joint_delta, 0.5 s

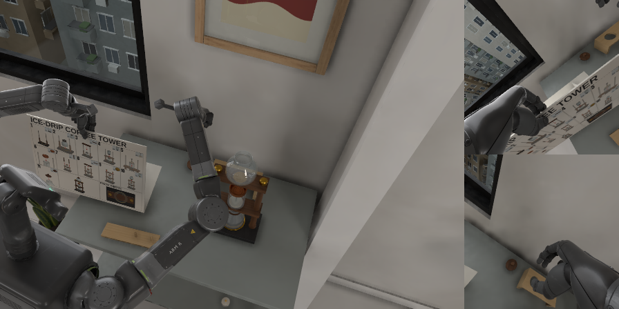R joints 104 23 -61 69 62 -90 31, 665 -133 1043, -1 0 -100, 99 14 -1, 31, tips 15 24 124, 23 70 125, 6 70 125, -10 40 66, -21 39 60. L joints 122 43 -80 105 90 -102 69, 474 168 1047, -22 -3 -97, -97 -13 23, 0, tips 15 -40 124, 24 -53 125, 5 -52 125, -10 -43 56, -22 -42 51. Torso joints 183. Base. Camera -161 -559 2037, 61 21 -76, 42 -90 9

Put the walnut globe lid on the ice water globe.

R450369461284409634508501t500500500i500501501m500500500r500500500l500500500 L501499501499501499500500t502474488i497512495m500513492r500500500l500500500 B500500500
